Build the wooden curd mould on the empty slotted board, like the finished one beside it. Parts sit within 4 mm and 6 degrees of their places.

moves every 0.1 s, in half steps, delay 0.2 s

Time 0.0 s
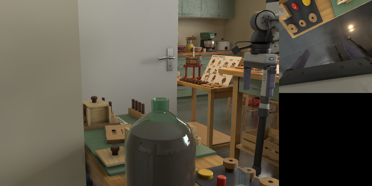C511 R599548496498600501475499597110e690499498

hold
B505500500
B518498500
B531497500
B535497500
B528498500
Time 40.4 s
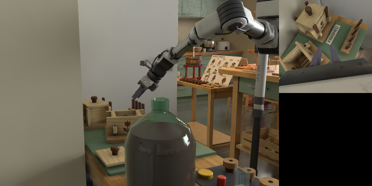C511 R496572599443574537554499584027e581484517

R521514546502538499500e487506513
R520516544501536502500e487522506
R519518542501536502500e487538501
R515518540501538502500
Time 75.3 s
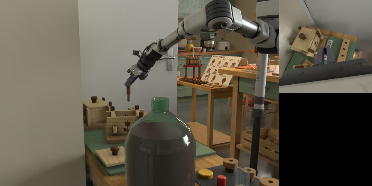C511 R483556607439571536550499586009e575482525

R484472395500466500500e536496462
R486474396500466500500
R486476396500468500500e534508463
R484480393500468500500e530518465
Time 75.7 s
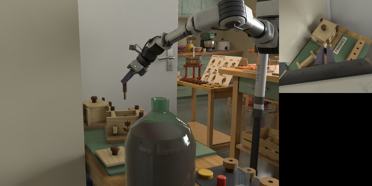C511 R480550584432571520527499596009e583481516

R483486391500466500500e527506475
R484494393500466500500
R485500394498466501500
R486518399498468501500
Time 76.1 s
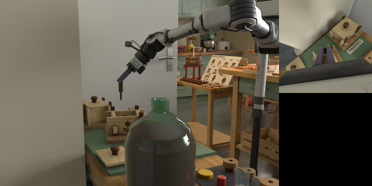C511 R476548560430571503502499600009e589483509

R485534409500470500500
R486554431500480500500e496532493
R489572458e491538496
R492574484
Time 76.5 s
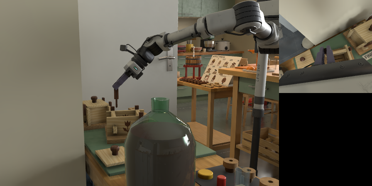C511 R473557543430571490484499599009e590488507

R496564500
R500540507
R500514504
hold
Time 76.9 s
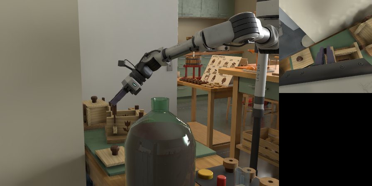C511 R472568542430571490484499599009e588497507

R500500500
hold
R499502503
R500504507
R499506510
R498506508
